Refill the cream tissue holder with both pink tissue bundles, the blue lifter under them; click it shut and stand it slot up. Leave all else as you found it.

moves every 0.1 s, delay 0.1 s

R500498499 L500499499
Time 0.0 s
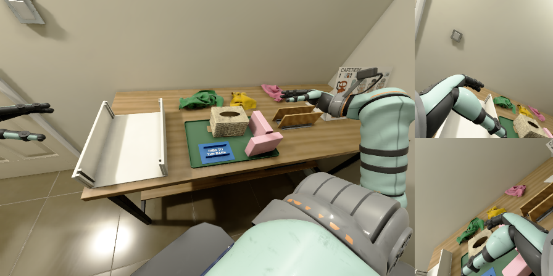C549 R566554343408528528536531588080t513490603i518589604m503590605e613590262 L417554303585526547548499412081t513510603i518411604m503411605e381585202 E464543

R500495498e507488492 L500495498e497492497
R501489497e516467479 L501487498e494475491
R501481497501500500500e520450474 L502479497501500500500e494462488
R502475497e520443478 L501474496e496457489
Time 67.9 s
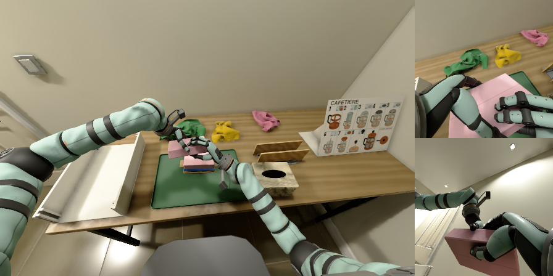C546 R485597330405521524491409541029t514518604i518559606m503560605e567624251 L480600338555579472519456412081t514522597i518410604m504413606e396566292 E496543

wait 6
Lt499497501i499506502m500505500
Lt500499500i500503501m500502500
Lt500501500i501500500m500499500
Lt500501499i500499499m500499500
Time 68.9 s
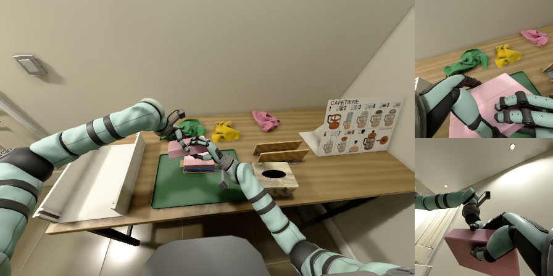C546 R485597330405521524491409541029t513518604i518559606m503560605e567624251 L480600338555579472519456412081t514522596i518409603m504412606e396566292 E496543

Lt500502498i500499499m500499499
Lt500503498i500499499m500498499
Lt500504497i500497498m500497498
Rt500511498 Lt499506494i500488492m500487491
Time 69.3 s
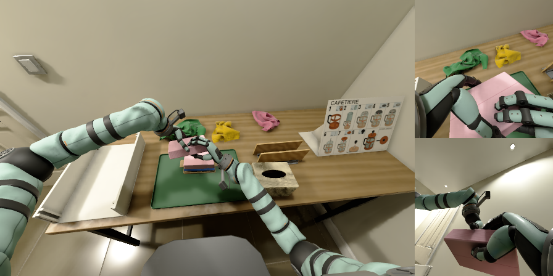C546 R485597330405521524491409541029t512518604i518559606m503560605e567624251 L480600338555579472519456412081t514526594i518407602m504409605e396566292 E496543

Lt499506494i499487491m500487492
Lt499503497i500492495
Rt503511498m500496499 Li500498499
Lt500499501
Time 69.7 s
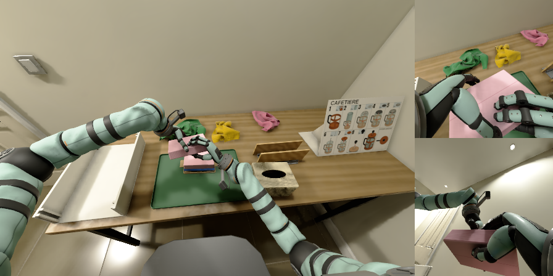C546 R485597330405521524491409541029t511518604i518559606m503561605e567624251 L480600338555579472519456412081t513531589i518395594m504396597e396566292 E496543

hold
hold
hold
Lt499500500
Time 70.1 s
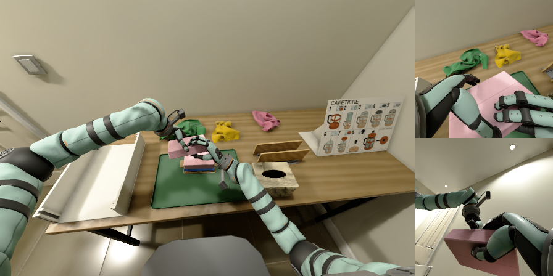C546 R485597330405521524491409541029t512518604i518559606m503560605e567624251 L480600337555579472519456412081t513530590i518396595m504396596e396566292 E496543

hold
hold
L501499498
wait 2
L500496497501499499500
L501495496501498497500
L501496497t500499501
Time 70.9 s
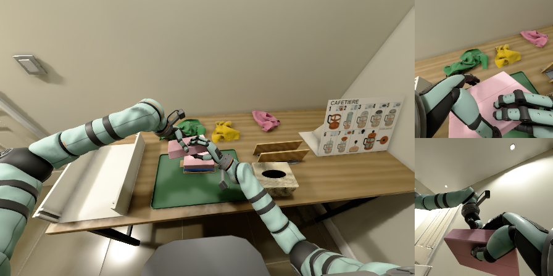C546 R485597330405521524491409541029t513518604i518559606m503560605e567624251 L480600337557578473520456412081t513530590i518396595m504396596e395566291 E496543

Lt500498502
Lt500497503
Lt500496503
Lt500498502i500503502m500503502
Lt500495504i500506504m500506504
hold
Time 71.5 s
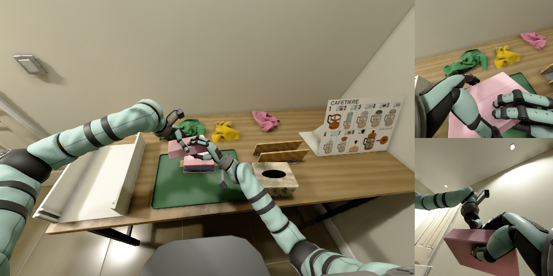C546 R485597330405521524491409541029t513518604i518559606m503560605e567624251 L480599337557578474520456412081t513526594i518398596m504397597e395566291 E496543

Lt500496503i500505504m500505504
Lt500497502i500505503m500505503
Lt500497501i500506503m500506503
Lt500497502i500503501m500506503
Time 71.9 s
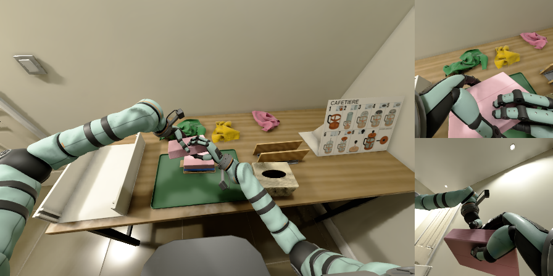C546 R485597330405521524491409541029t513518604i518559606m503560605e567624251 L480599337557578474520456412081t512521598i518404600m504404602e395566291 E496543

Lt500496502m500505503
Lt500496502m499500500
Lt500496502i500499500
Lt500498501m500502500
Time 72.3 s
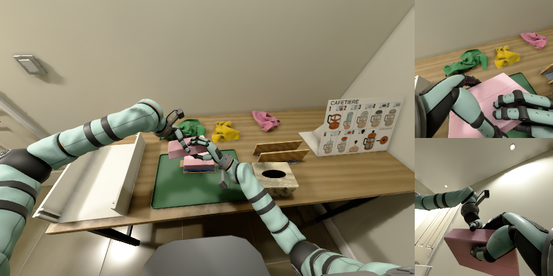C546 R485597330405521524491409541029t513518604i518559606m503560605e567624251 L480599337557578474520456412081t512517600i518404600m503406603e395566291 E496543

Lt500498500i500503501m500505501
Lt500495502i500507503m500507502
Lt500492503i500508503m500508502
hold
Lt500491503
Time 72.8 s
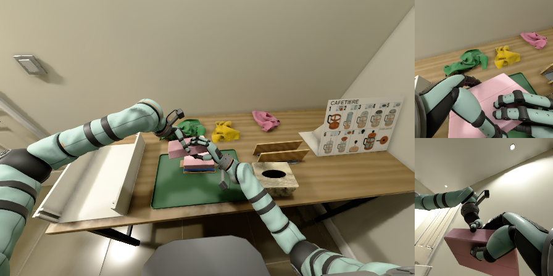C546 R485597330405521524491409541029t514518604i518559606m503560605e567624251 L480599337557578474520456412081t512514601i518406602m503408604e395566291 E496543

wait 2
Rt501506499i499496499m500499500 Li499506502
Rt500501500i500501500m500499500
Rt500499500m500501500
Rt500499500i500502500m500502500
Rt500499500i500502500m500503500
Rt500499500i500503500m500503500 Lt500496501m501506501
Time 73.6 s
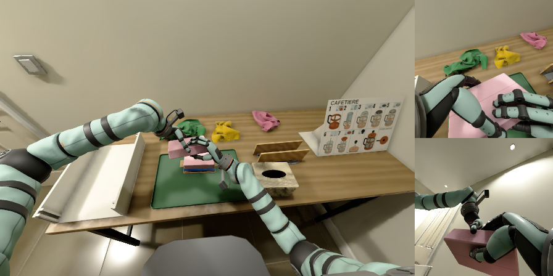C546 R485597330405521524491409541035t513514604i518562606m503562605e567624251 L480599337557578474519456412081t513512602i517408602m503409605e395566291 E496543

Rt500493500i500509500m500508500
Rt500489500i500510500m500510500
Rt500491500
Rt500497500m500504500 L500498499
